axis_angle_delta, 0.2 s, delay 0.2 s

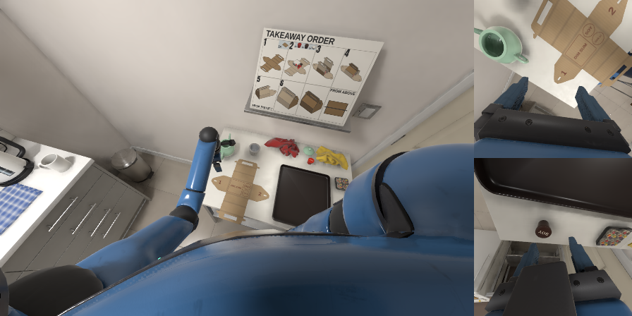R 139 -602 84, -4 -34 -94, 99 -13 0, 62. L 524 -16 193, 6 -7 -100, -99 11 -6, 94. Base. Camera 96 -16 906, 51 -12 -85, -23 -97 0

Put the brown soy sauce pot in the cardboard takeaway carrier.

right position: -1.9 0.6 0.0; rotation: 0.05 0.03 -1.00 0.4
left position: 0.0 0.0 0.0
base: 0.0 0.0 0.0
